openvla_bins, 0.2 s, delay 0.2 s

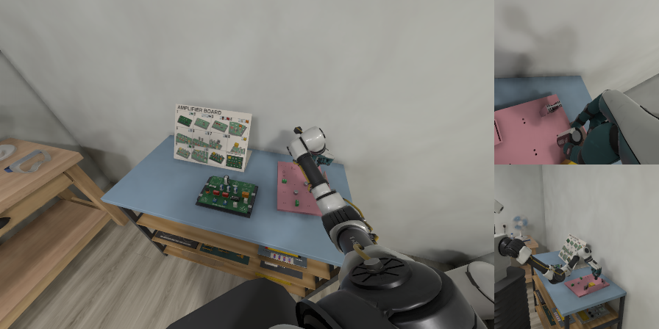R 328 4 786, -1 73 68, 89 -30 34, 9, tips 15 29 124, 16 63 126, 7 44 67, -10 40 59, -21 40 54. Base. Head -26 41. Camera 636, 1 -73 -68

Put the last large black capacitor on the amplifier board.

102 127 122 129 92 96 0 128 128 128 128 128 128 128 129 127 127 129 127 128 128 127 128 128 128 128 128
